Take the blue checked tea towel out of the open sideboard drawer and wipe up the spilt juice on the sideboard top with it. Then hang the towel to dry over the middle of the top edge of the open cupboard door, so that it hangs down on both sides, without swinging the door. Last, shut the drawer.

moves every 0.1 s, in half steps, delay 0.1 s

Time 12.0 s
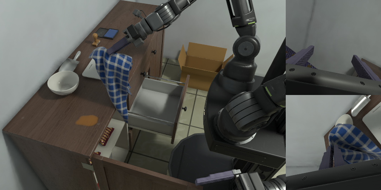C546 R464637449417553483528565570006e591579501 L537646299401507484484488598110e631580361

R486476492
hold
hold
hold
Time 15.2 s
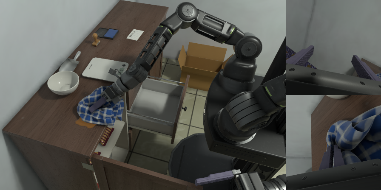C546 R441697416423559475522561576006e547621488 L537646299402507484483488598110e631580361

R448510469
R455502457
R474498443
R497498438
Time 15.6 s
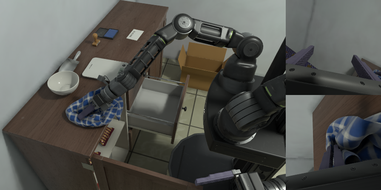C546 R431698408423559475522561576006e543625478 L537646298402507484483488598110e631580361

R525498445
R547496459
R560498486
R559500520
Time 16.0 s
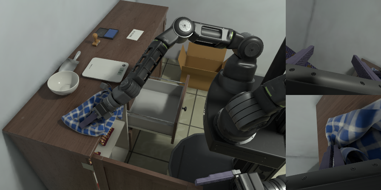C546 R439698398423558475522561576006e543624474 L537646298401507484484488598110e631580361

R546500547
R526498561
R499498562
R474500556
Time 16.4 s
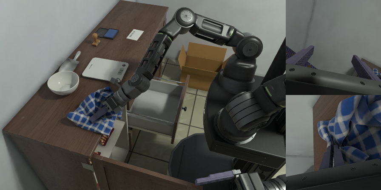C546 R446698408423558475522561576006e545621483 L537646299401507484484488598110e631580361

R453500534
R439498505
R450500472
R468498449
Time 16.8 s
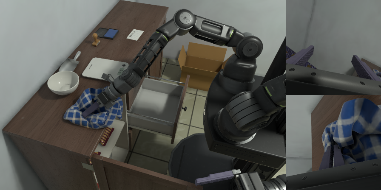C546 R434698411423559475522561576006e544624479 L537646299401507484484488598110e631580361

R496498441
R522498444
R544498468
R557498500
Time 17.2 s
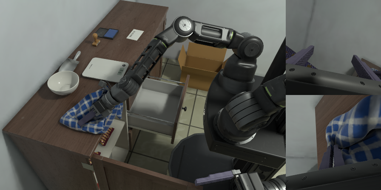C546 R437698400423559475522561576006e543624473 L537646298401507484484488598110e631580361

R549498533
R527498554
R495500548
R473500524e500500496
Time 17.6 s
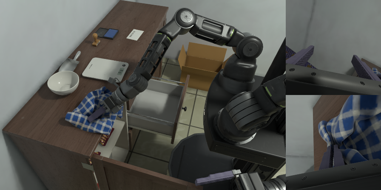C546 R443698408423558475522561576006e545621483 L537646299401507484484488598110e631580361

R470500486e492506465
R477498451
R483498442
R488498454
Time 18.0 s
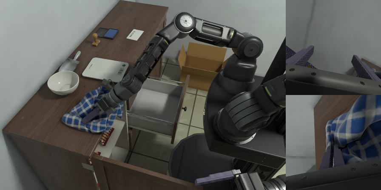C546 R437698401423559475522561576006e543623473 L537646298402507484484488598110e631580361

R493498474
hold
hold
hold
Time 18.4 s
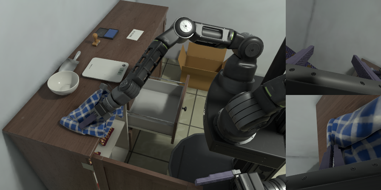C546 R436698398423559475522561576006e543625470 L537646299401507484484488598110e631580361

R506470501498500501500
R510440501496500500500
R514414503
R517400504494500499500
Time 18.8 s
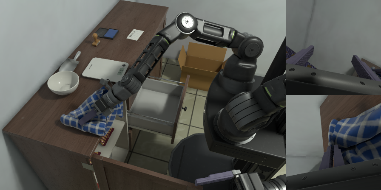C546 R437687398423558474522562575006e545618472 L537646298401507484484488598110e631580361

R517392504494500499500
R517392504494500499500
R518392503494500499500
R517392504494500499500
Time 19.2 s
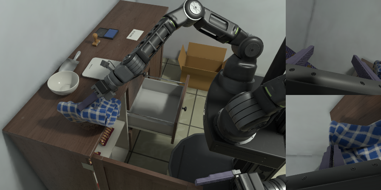C546 R441663398423558472523565572006e551606477 L537646298401507484484488598110e631580361

R517392504494500499500
R518390506496500500500
R519390505496500500500
R524394501494500499500
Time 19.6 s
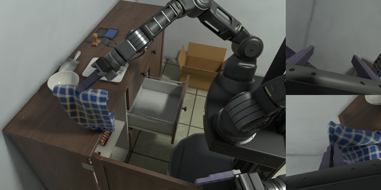C546 R444642399424557470523567570006e555599479 L537646298401507484484488598110e631580361

R535398499494498499500
R548404498494498499500
R565416495494498499500
R581430490496498498500
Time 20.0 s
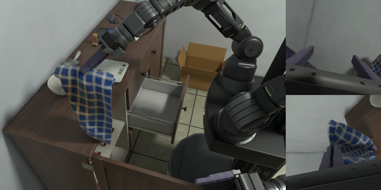C546 R455618398425557466523570567006e564590482 L537646298401507484484488598110e631580361

R592446490496496498500
R600462487498496497500
R604476485498496497500
R605488484498496497500
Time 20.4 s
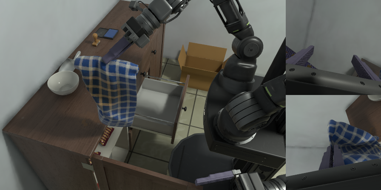C546 R477609394426557463522571567006e577581487 L537646298401507484484488598110e631580361

R607494483498496497500
R607494483500496496500e562474516
R605496484500496496500e561478511
R599496485498496497500e564478508
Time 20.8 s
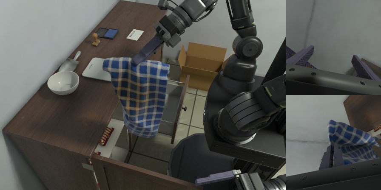C546 R501607390429558461521571567006e591574490 L537646298401507484484488598110e631580361

R580496488
R554498492499498498500
R527500498
R507500500
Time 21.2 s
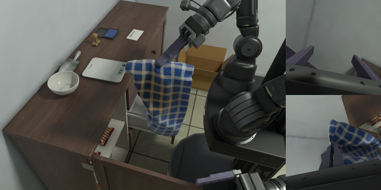C546 R514607388430559460521571567006e601571490 L537646298401507484484488598110e631580361

hold
hold
hold
hold
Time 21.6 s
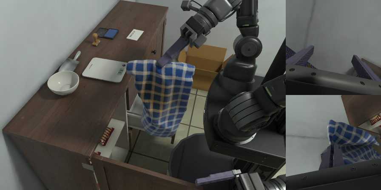C546 R514607388430559459521571567006e601571490 L537646298401507484484488598110e631580361

R499496503
hold
hold
hold
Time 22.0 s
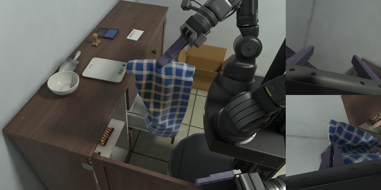C546 R514607388430559459521572567006e601571490 L537646298401507484484488598110e631580361

hold
hold
hold
hold
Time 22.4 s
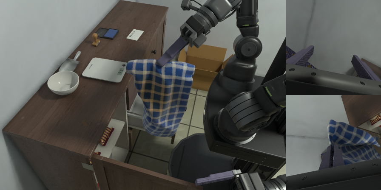C546 R514607388430559459521572567006e601571490 L537646298401507484484488598110e631580361

hold
hold
hold
hold
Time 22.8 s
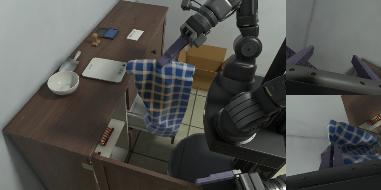C546 R514607388430559459521572567006e601571490 L537646298401507484484488598110e631580361

hold
hold
hold
hold
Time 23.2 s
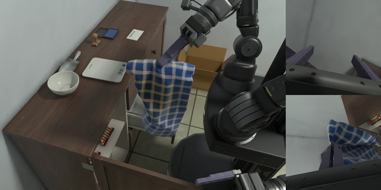C546 R514607388430559459521572567006e601571490 L537646298401507484484488598110e631580361

hold
hold
hold
hold
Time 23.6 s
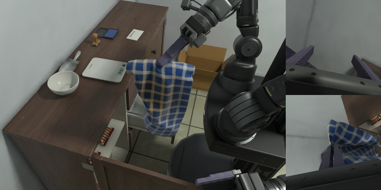C546 R514607388430559459521572567006e601571490 L537646298401507484484488598110e631580361

hold
hold
hold
hold
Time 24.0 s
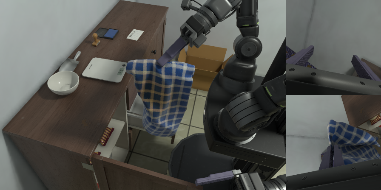C546 R514607388430559459521572567006e601571490 L537646298401507484484488598110e631580361

hold
hold
hold
hold
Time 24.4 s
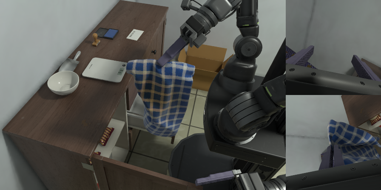C546 R514607388430559459521572567006e601571490 L537646298401507484484488598110e631580361

hold
hold
R497498507
R480500522500500500500
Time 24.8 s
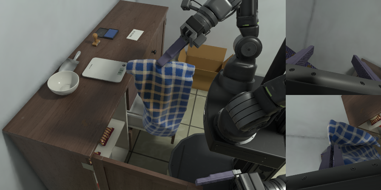C546 R514607388430559459521572567006e601571490 L537646298401507484484488598110e631580361

R460504541503500501500
R438506560504502502500
R427508571504504502500
R424508578505504504500
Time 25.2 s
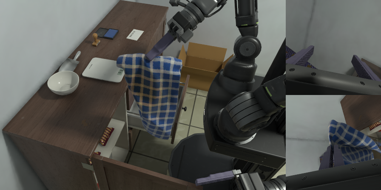C546 R501608400429559462521570568006e599573494 L537646298401507484484488598110e631580361

R422508579505504504500
R422508579507504503500
R421510577507504503500
R420514576505504504500
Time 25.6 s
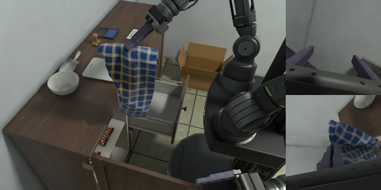C546 R483610418427560467522567571006e593577499 L537646298401507484484488598110e631580361

R422522572505502504500e459530525
R426540563505502504500
R431560552505504504500
R442576536505504504500
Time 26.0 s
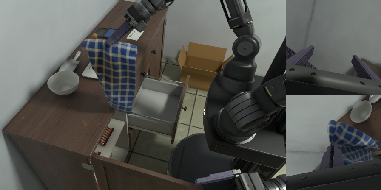C546 R466620432425559471522564573006e584584504 L537646299401507484484488598110e631580361

R453590520505504504500
R465598505
R474602495502502503500
R476602489
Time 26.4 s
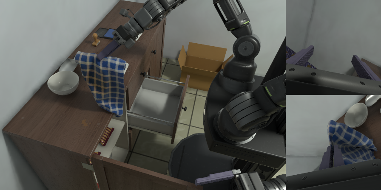C546 R457641434423559474522562575006e576588503 L537646299401507484484488598110e631580361

R475602483501500502500e450536488
R475602478503500501500e443546488
R474600474
R474596469
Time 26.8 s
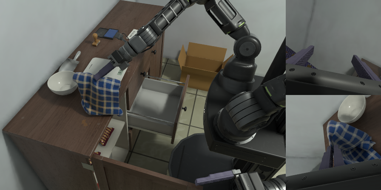C546 R452662430423559475522561576006e567595501 L537646299402507484484488598110e631580361

R473596465
R473594460
R473588456
R471578454
